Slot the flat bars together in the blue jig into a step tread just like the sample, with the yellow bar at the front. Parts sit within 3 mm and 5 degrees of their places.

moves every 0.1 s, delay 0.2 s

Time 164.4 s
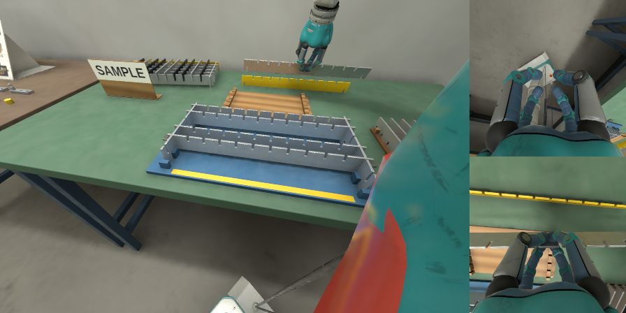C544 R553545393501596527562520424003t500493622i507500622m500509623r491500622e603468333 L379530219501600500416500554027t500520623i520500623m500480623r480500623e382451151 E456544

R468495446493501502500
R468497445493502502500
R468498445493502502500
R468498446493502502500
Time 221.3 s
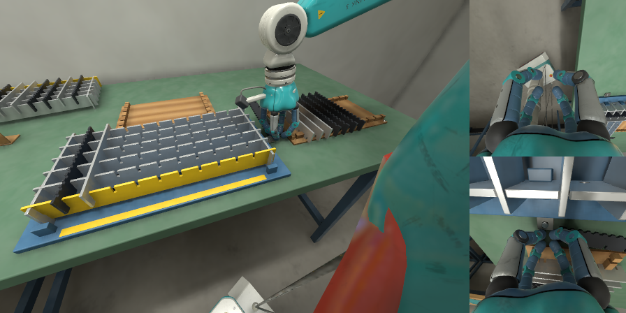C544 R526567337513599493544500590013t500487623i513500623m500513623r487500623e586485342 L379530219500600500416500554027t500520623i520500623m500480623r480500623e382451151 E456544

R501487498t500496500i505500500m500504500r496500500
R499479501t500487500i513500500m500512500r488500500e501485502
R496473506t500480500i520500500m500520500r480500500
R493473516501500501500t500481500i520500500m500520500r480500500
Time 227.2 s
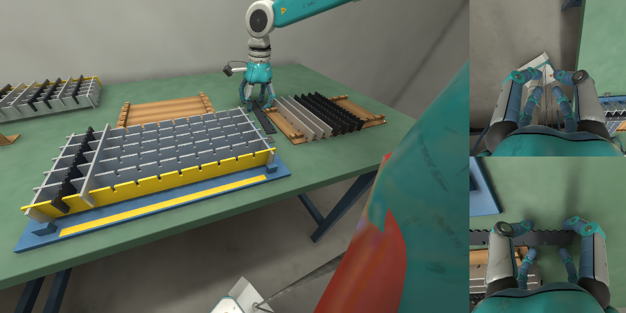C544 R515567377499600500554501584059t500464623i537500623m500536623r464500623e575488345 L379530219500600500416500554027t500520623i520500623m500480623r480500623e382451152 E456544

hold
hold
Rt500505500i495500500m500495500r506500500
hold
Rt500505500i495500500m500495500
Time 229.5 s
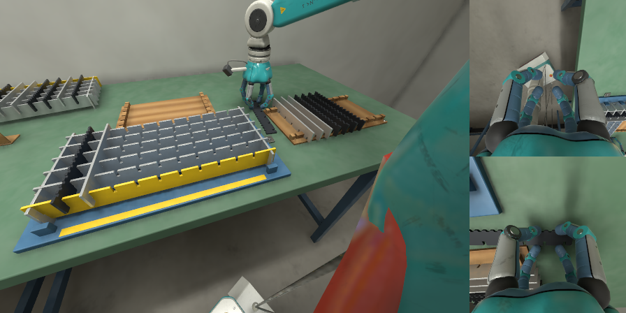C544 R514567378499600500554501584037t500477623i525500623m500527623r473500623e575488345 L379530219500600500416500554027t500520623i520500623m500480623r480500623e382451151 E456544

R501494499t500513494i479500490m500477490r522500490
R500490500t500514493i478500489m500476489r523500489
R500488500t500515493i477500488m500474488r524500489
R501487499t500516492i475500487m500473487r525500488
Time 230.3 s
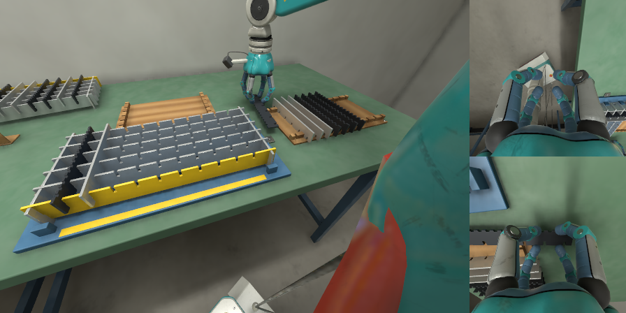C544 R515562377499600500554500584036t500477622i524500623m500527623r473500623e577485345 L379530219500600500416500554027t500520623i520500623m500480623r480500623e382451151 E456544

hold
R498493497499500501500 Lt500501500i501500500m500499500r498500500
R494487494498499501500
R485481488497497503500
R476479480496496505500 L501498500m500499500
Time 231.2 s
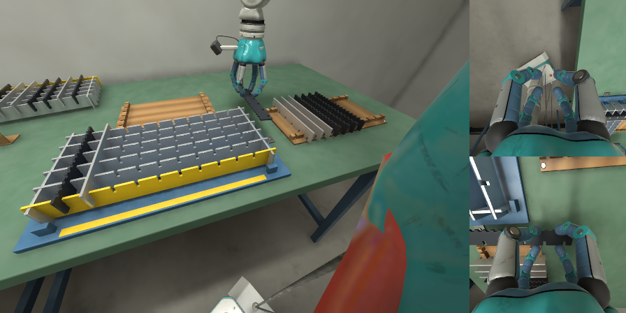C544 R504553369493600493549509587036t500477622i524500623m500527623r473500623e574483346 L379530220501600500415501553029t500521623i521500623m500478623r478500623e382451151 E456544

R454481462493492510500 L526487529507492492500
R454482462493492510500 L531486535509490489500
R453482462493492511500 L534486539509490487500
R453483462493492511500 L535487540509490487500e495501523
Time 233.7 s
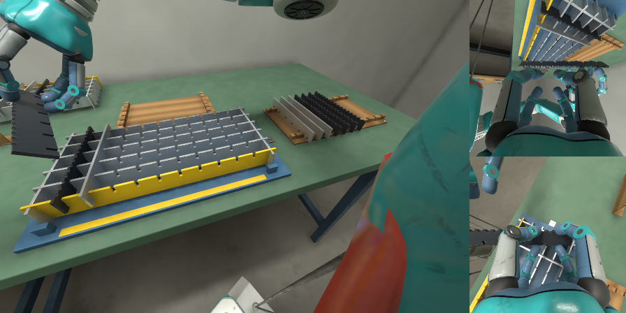C544 R427528307449571451487550585036t500477622i524500623m500527623r473500623e526497338 L433520282552571548415551517030t500521623i521500623m500478623r478500623e378463192 E456544

L510511508
L508508505
L504503503
L502500500
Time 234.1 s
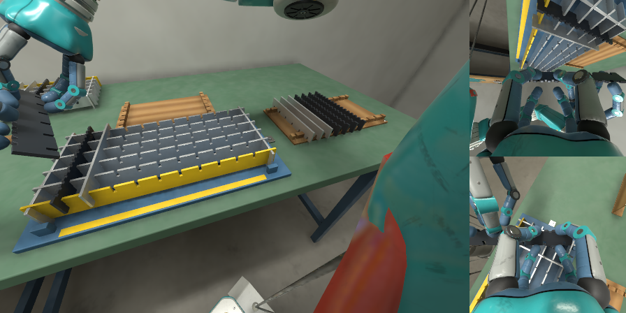C544 R427528307449571451487550585036t500477622i524500623m500527623r473500623e526497338 L438528287553570547416552518030t500521623i521500623m500478623r478500623e380468199 E456544

L501499499
Lt500495500i495500500m500504500r504500500
Li494500500m500505500r505500500
Lt500495500m500505500
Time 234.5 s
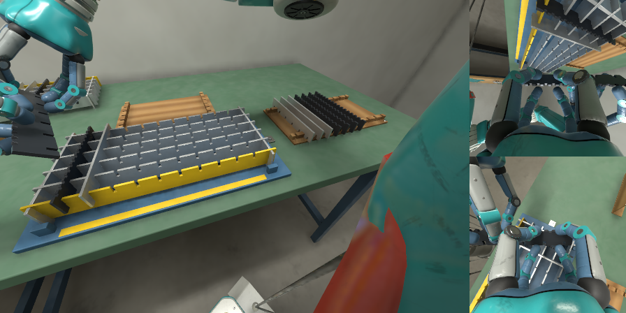C544 R427528307449571451487550585036t500477622i524500623m500527623r473500623e526497338 L439529288553570548416552518030t500521623i521500623m500478623r478500623e381469201 E456544

Lt500495500i494500500m500505500r505500500
Lt500495500i494500500m500505500r505500500
Lt500495500i494500500m500505500r505500500
Lt500495500i493500499m500506500r505500500
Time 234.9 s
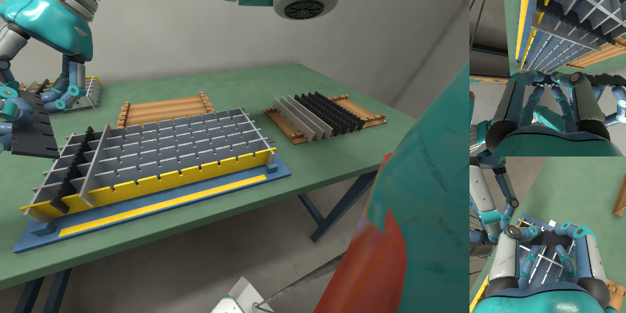C544 R427528307449571451487550585036t500477622i524500623m500527623r473500623e526497338 L439529288553570548416552518019t500516623i516500624m500483623r483500623e381469201 E456544

Lt500495500i493500499m500506500r505500500
Lt500495500i494500500m500506500r505500500
Lt500496498i494500497m500507497r506500497
Lt500489493i483500489m500517489r516500490
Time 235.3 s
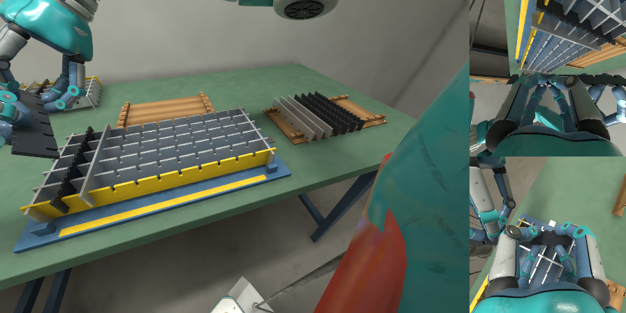C544 R427528307449571451487550585036t500477622i524500623m500527623r473500623e526497338 L439529288553570548416552518008t500510624i509500624m500488624r488500624e381469201 E456544

Lt500482487i474500479m500527480r525500481
Lt500481486i472500477m500528478r526500480
Lt500482487i473500478m500526479r525500481
Li474500479m500526480r525500482
Lt500483488
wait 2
Rt500510495i481500491m500479491r520500491
Rt500495500i500500498m500498498r501500498
Rt500484501i514500500m500512500r488500500
Rt500481501i517500500m500514500r485500500
Ri516500501m500515501r485500501
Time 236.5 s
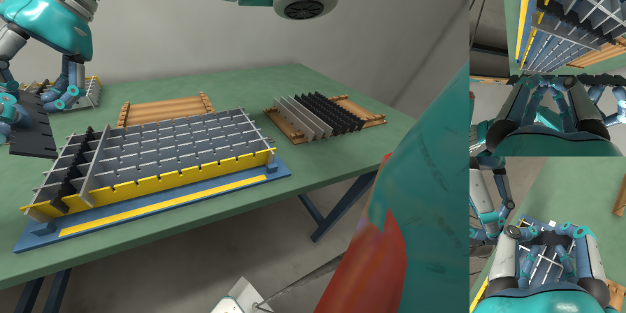C544 R427528307449571451488551585037t500477622i525500623m500527623r473500623e526497338 L439529288553570548416552518003t500507622i507500623m500491623r491500622e381469201 E456544

Rt500494500i508500500m500507500r493500500
Rt500499500i502500500
hold
R502496501
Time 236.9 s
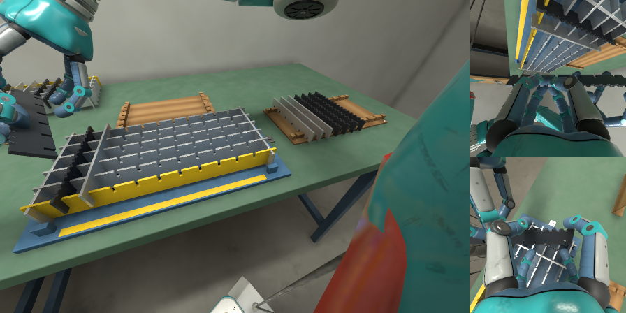C544 R427528307449571451487550585068t500459623i541500623m500541623r460500623e526497338 L439529288553570548416552518003t500507622i507500623m500491623r491500622e381469201 E456544

R505493503
R508489506
R511485509
R513481511
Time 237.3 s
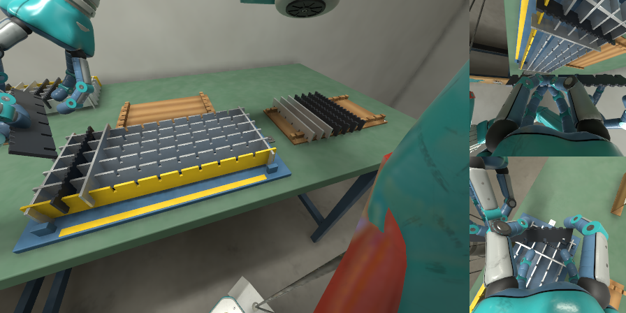C544 R428526308449571451487550585068t500459623i541500623m500541623r459500623e527497339 L439529288553570548416552518003t500507622i507500623m500491623r491500622e381469201 E456544

R513480512
R511484510
R509489506t500504500i496500500m500496500r504500500
R509491504500501499500t500512500i488500500m500488500r512500500
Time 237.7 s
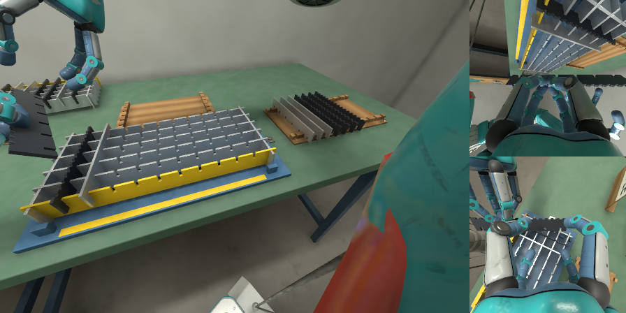C544 R433519313449571451487550585068t500459623i541500623m500541623r459500623e532494342 L439529288553570548416552518003t500507622i507500623m500491623r491500622e381469201 E456544

R512492505501502497500t500512500i488500500m500488500
R522494509503503494500t500512500i488500500m500488500r512500500
R532496513504504490500t500511500i488500500m500488500r512500500
R543499517505506488500t500504499i495500499m500495499r505500499
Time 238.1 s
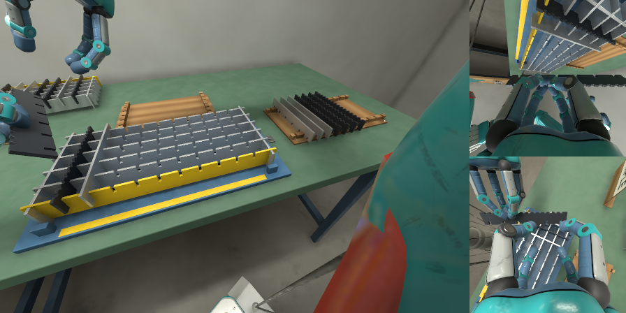C544 R438516315450573453490550586048t500470623i531500623m500531623r469500623e535491343 L439529288553570548416552518003t500507622i507500623m500491623r491500622e381469201 E456544

R550501520506507486500t500510496i485500494m500485494r514500495
R554503522506508485500t500501500i498500500m500498500r502500500
R555504522507509485500t500507498i490500497m500490497r510500497
R556506522508509485500t500499502i503500503m500503503r498500503
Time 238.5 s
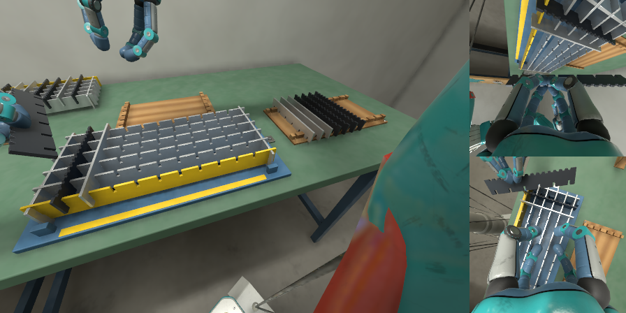C544 R457517324461584463507543590026t500480621i519500621m500519621r481500621e547485347 L439529288553570548416552518003t500507622i507500623m500491623r491500622e381469201 E456544

R555507522508509485500t500503499i495500498m500495498r505500498
R555507523508509486500t500509496i486500494m500486494r514500494
R554507523509509487500t500498501i503500501m500503501r497500501
R554509522509510487500i507500503
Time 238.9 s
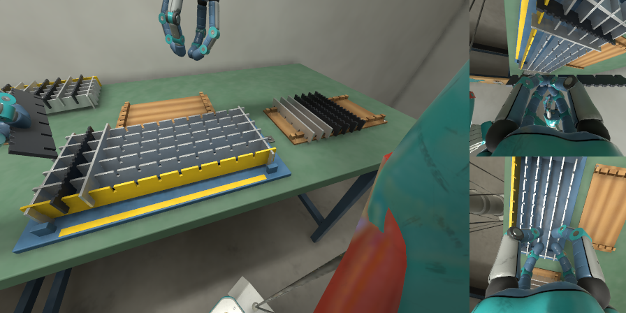C544 R481521334477595478528528592021t500482622i516500621m500516621r484500621e564477348 L439529288553570548416552518003t500507622i507500623m500491623r491500622e381469201 E456544

R552509521509509488500
R544509517508508490500m500505502 Li473500479m501526480r524500483
R536508514507506492500 Lm501526480
R525507510505504494500 Li473500478m501526480
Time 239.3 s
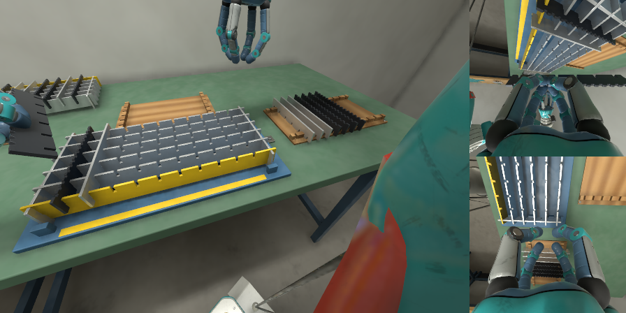C544 R504525344492599493544510589026t500480623i519500623m500519622r481500623e579471345 L439529288553570548416552518003t500507622i507500623m500491623r491500622e381469201 E456544

R515506506503503496500 Lm501526480
R508503502e502497499 Lm501526480
R503500500e502496499 Lm501526480
R500499500501500500500 Lm501526480
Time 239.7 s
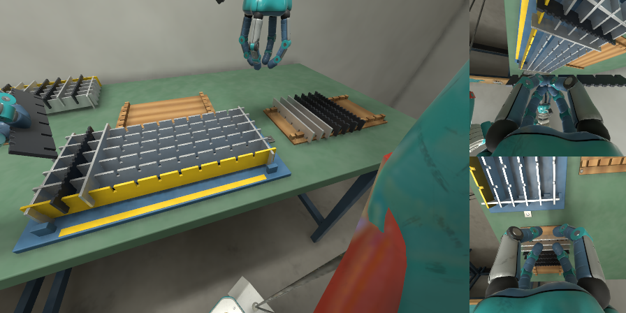C544 R513529348500600499550500587027t500480623i520500623m500520623r480500623e586469343 L439529288553570548416552518003t500507622i507500623m500491623r491500622e381469201 E456544

R500499499 Lm502526480
Lm502526480
Lm502526480
Lm502526480
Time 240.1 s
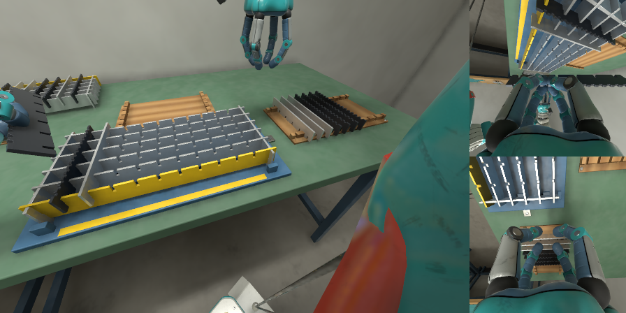C544 R513528348500600500550500587027t500480623i520500623m500520623r480500623e586467343 L439529288553570548416552518003t500507622i507500623m500491623r491500622e381469201 E456544

Lm502526480
R501499499 Lt501483488m502526480
Lt501483488m502526480
Lt501483488m502526480
Lt501483488m502526480
Lt501483488m502526480
L501498500500500502500t501483488m502526480
L502498501499501504500t501483488m502526480
L504499503498503507500t501483488m502526480
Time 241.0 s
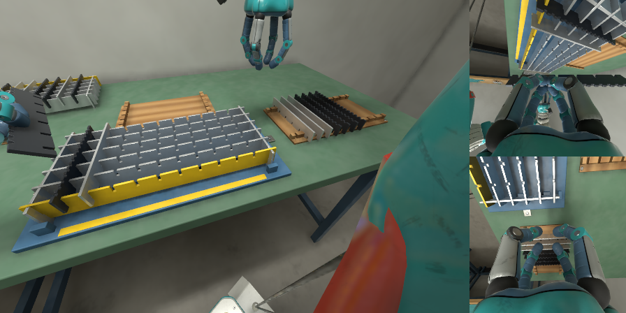C544 R513528348500600500550500587027t500480623i520500623m500520623r480500623e586467343 L439529288553570548416552518003t500507622i507500623m500491623r491500622e381469201 E456544

L505502505497504511500t501483488m502526480
L506505507495506515500t501483488m502526480
L508508509493507519500t501483488m502526480
L510511510492509521500t501483488m502526480e527478542
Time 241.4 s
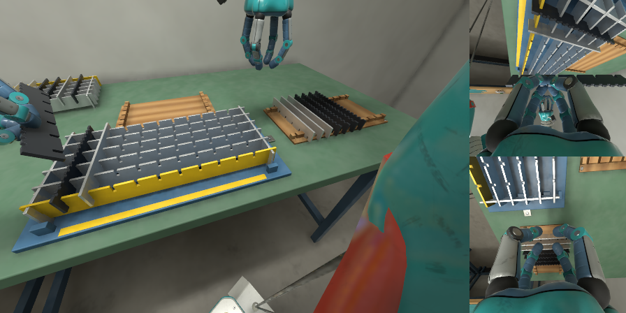C544 R513528348500600500550500587027t500480623i520500623m500520623r480500623e586467343 L440530290546578543411541520003t500507622i507500623m500491623r491500622e383464206 E456544

L510513510490510522500t501483488m502526480
L510514510490511521500t501483488m502526480
L510515510489511520500t501483488m502526480
L509514509490510518500m502526480
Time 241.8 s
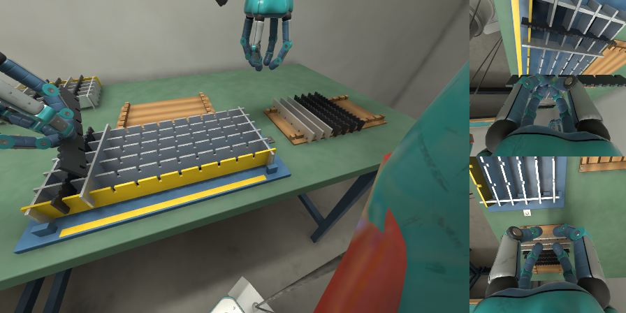C544 R513529348500600500550500587027t500480623i520500623m500520623r480500623e586467343 L444537294524594526406516530003t500507622i507500623m500491623r491500622e393456222 E456544

L508512508491508515500m502526480
L506509505493506511500m502526480
L505507503496504507500m502526480
L503504502498502504500m502526480
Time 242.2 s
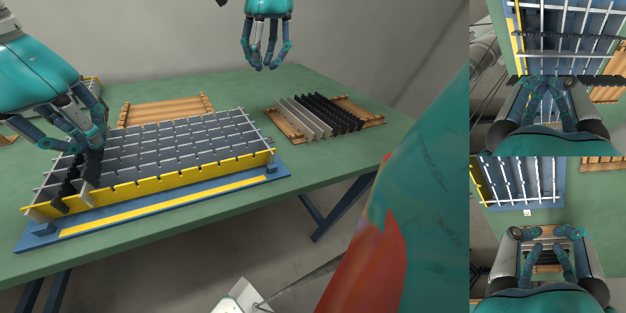C544 R513529348500600500550500587027t500480623i520500623m500520623r480500623e586468343 L446543297503599510409498542003t500507622i507500623m500491623r491500622e408456237 E456544

L501501500499501502500m502526480
Lm502526480
Lm502526480
Lm502526480
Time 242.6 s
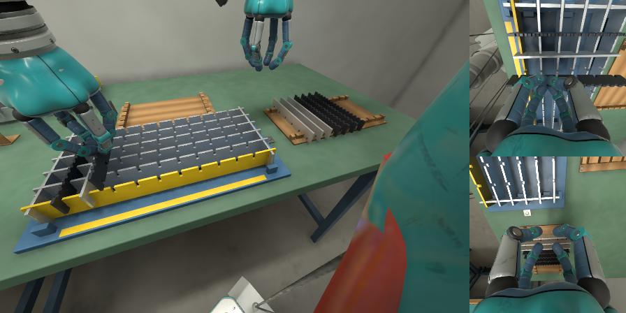C544 R513529348500600500550500587027t500480623i520500623m500520623r480500623e586468343 L447545298498600507411495545003t500507622i507500623m500491623r491500622e413458241 E456544

L501499501t501483489m502526480r523500484
L501501502t501483489m503526480
L502503503499500500500t501483489m503526480
L501503503499501500500t501483488m503526479
L500503502t501483488m503526480
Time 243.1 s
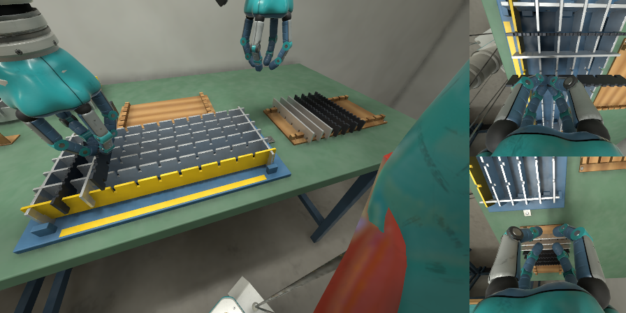C544 R513529348500600500550500587027t500480623i520500623m500520623r480500623e586467343 L447546299498600507411495545003t500507622i507500623m500491623r491500622e414458241 E456544

L499504501500500500500t501483488m503526480
L499505500t501483489m503526480
L500504499t501483489m503526480
L501503499t501483489m503526480
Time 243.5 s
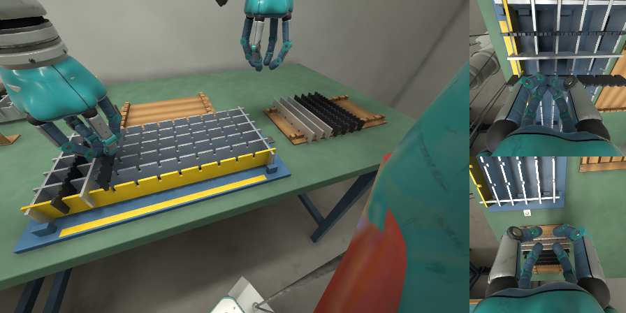C544 R513529348500600500550500587027t500480623i520500623m500520623r480500623e586467343 L447548300498600506411495545003t500507622i507500623m500491623r491500622e415460242 E456544

L503503499t501483488i472500477m503526480
L504502499t501483488m503526480
L502502499t501483488m503526480
L498502500t501483488m503526480
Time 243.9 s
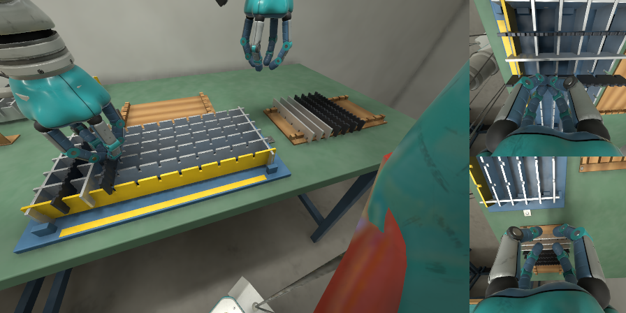C544 R513529348500600500550500587027t500480623i520500623m500520623r480500623e586467343 L448550300498600506411495545003t500507622i507500623m500491623r491500622e415462242 E456544

L498502500t501483488m503526480
L501502499t501483488m503526480
L503502499t501483488m503526480
L502502499t501483488m503526480
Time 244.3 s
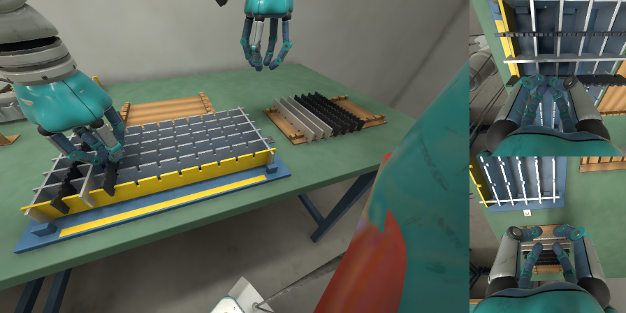C544 R513529348500600500550500587027t500480623i520500623m500520623r480500623e586467343 L447552300498600506411495545003t500507622i507500623m500491623r491500622e415463242 E456544

L499502500t501483488m503526480
L498502500t501483488m503526480
L500502500499500500500t501483488m503526480
L503502499498500499500t501483488m503526480
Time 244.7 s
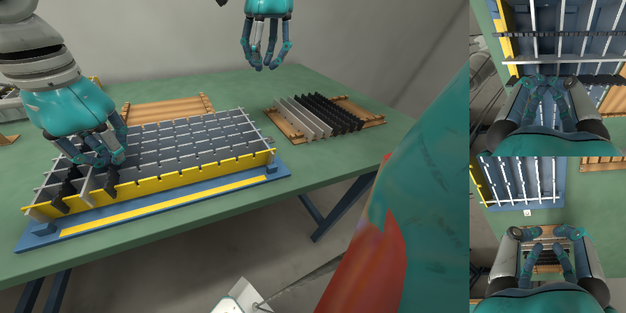C544 R513529348500600500550500587027t500480623i520500623m500520623r480500623e586467343 L447553300498600506411495545003t500507622i507500623m500491623r491500622e416464243 E456544

L502503500497500499500t501483488m503526480
L500503501496500499500t501483489m503526480
L500503501496500499500t501488492i479500485m502520487r517500490
L500500500498500499500t500496498i493500497m501506497r505500498
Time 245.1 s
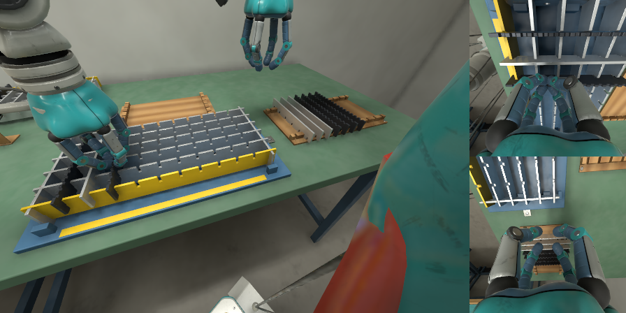C544 R513529348500600500550500587027t500480623i520500623m500520623r480500623e586467343 L448555300499600502411498545003t500507622i507500623m500491623r491500622e416466243 E456544

Lt500501500i501500500m500499500r499500500
Lt500502500i502500500m500498500r498500500
Lt500503499i503500499m500497499r497500499
Li503500499
Lt500502500m500498500r498500500
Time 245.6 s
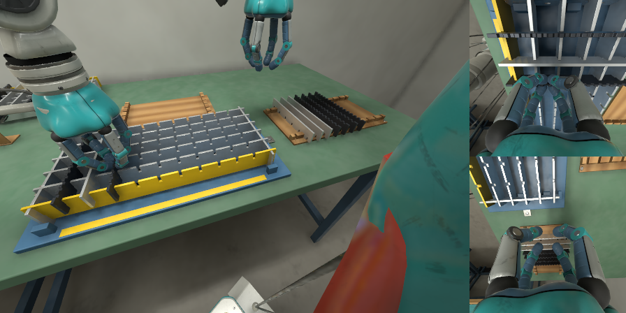C544 R513529348500600500550500587027t500480623i520500623m500520623r480500623e586467343 L447556300500600499411500545007t500509623i509500623m500489623r489500623e417468244 E456544

R501499499t500504500i496500500m500496500r504500500 Lt500505500i506500500m500495500r495500500
R506500500t500504498i495500498m500495498r505500498 L500497499t500508501i509500501m500493501r492500501
R511502501500499499500t500510495i486500493m500485493r514500493 L500494499r491500501
R518509502500498499500t500502499i497500499m500496499r503500499 L501489500t500506501
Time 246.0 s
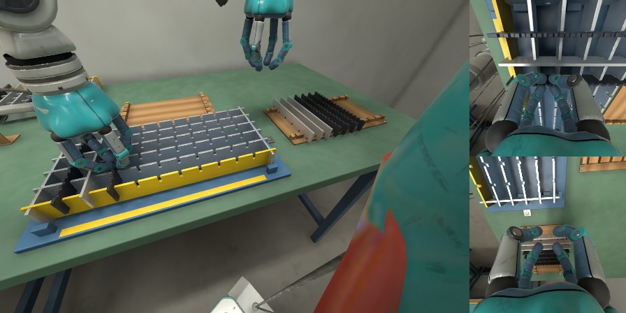C544 R513529348500600500550500587026t500480623i520500623m500520623r480500623e586467343 L447556300500600499411500545013t500513622i512500622m500486623r487500622e417468244 E456544

R525518503500498499500t500507498i490500496m500490496r510500496 L499485497500499500500r498500500
R531526504501498498500t500497503i505500504m500506504r495500504 L491483488500496500500m500499500r501500500
R533530504501497498500t500502500i496500499m500496499r504500499 L482483477500493500500
R529528503501497498500t500496503i507500504m500507504r493500504 L473483467500490500500
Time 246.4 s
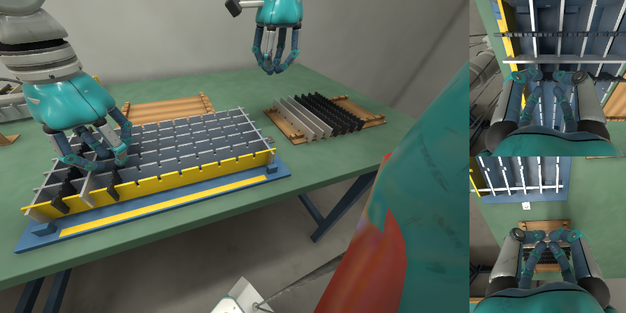C544 R521534349502600500548499588010t500487621i511500620m500511620r489500620e591466340 L447552300500600499411500545026t500520623i520500623m500480623r478500623e416465243 E456544

R524523503m500505502 L467483461500487500500
R516517502500499499500 L464484457500485500500
R510511501 L463485455500485500500
R504505499t500499500i501500500r499500500 L463486454500485500500
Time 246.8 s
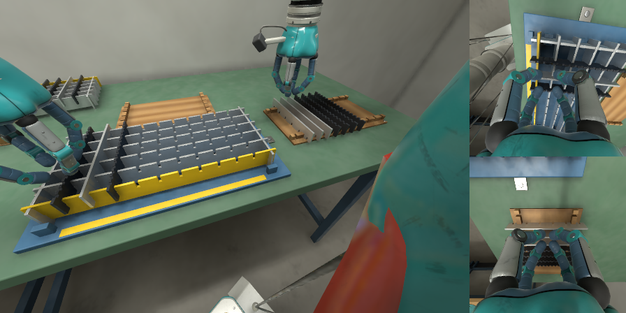C544 R533546351504600502545497589015t500485623i514500622m500513622r486500622e597466337 L436545287500600500405500531027t500521623i520500623m500480623r480500623e404456233 E456544

L463487455499486500500e476480456
L463487455499486500500
R501499500 L463487455500485500500
L462488455500485501500
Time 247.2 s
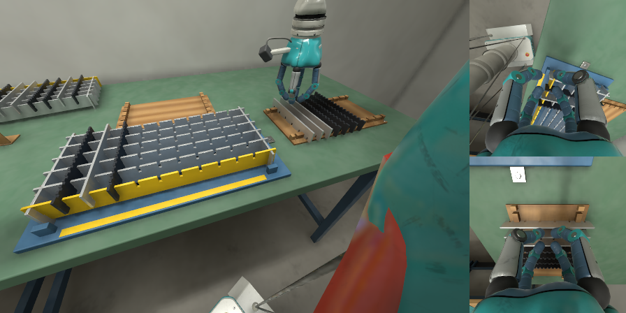C544 R535549352505600501545497589019t500484623i516500623m500516623r484500623e598467336 L420539268500600500400500510027t500521623i520500623m500480623r480500623e391446214 E456544

L462489454499485501500
L463489454499485500500
L463489455500485500500e496492445
L463490456500486500500
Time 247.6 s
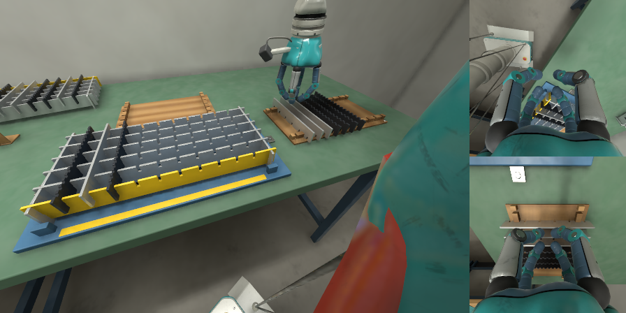C544 R535549352505600501545497589019t500484623i516500623m500516623r484500623e598467336 L403534249499600500401499487027t500521623i520500623m500480623r480500623e383441191 E456544

L465491458500486500500
L470494463500488500500
L476496470500490500500
L483498480500493500500
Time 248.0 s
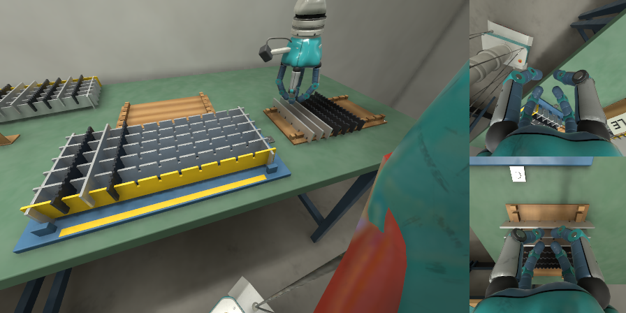C544 R535550352505600501545497589019t500484623i516500623m500516623r484500623e598467336 L387530230500600500406500466027t500521623i520500623m500480623r480500623e382439168 E456544

L490500487499496500500
L495500494
L499499498
hold
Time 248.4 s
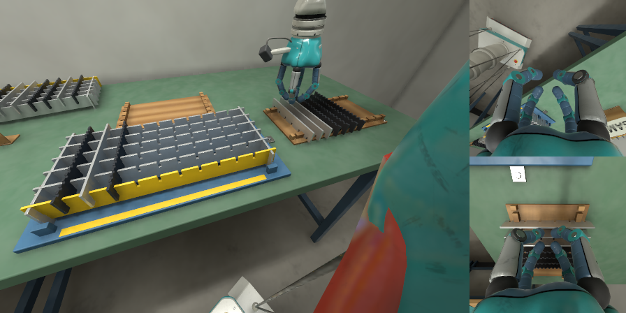C544 R535550352505600501545497589019t500484623i516500623m500516623r484500623e598467336 L379530220500600500410500456027t500521623i520500623m500480623r480500623e384441157 E456544

hold
R501503499
R502508498
R503516497
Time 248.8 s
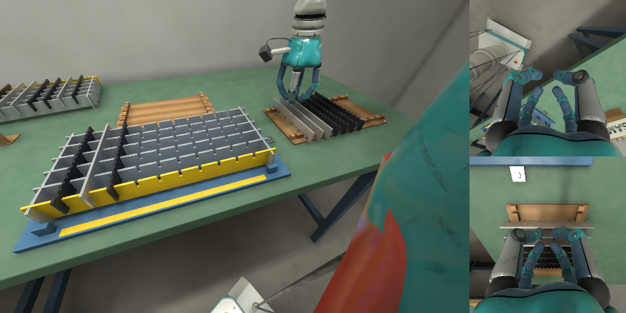C544 R535550352505600501545497589019t500484623i516500623m500516623r484500623e598467336 L379530220500600500410500456027t500521623i520500623m500480623r480500623e384441157 E456544

R504520498
R503520498
R502517499
R501513500
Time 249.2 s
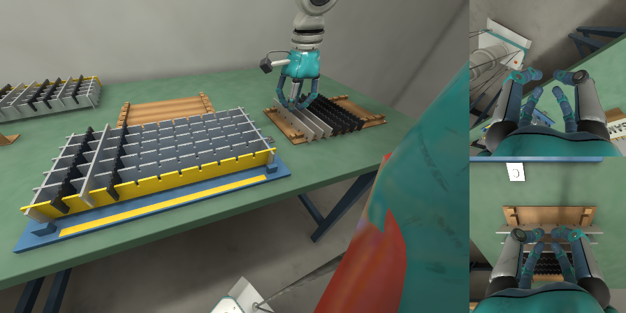C544 R536556351505600501545497589019t500484623i516500623m500516623r484500623e598470337 L379530220500600500410500456027t500521623i520500623m500480623r480500623e384441157 E456544

R501509500t500505500i496500500m500496500r504500500
Ri495500500m500495500r505500500
Rt500506500i495500500m500495500
Rt500506500i495500500m500495500r505500500
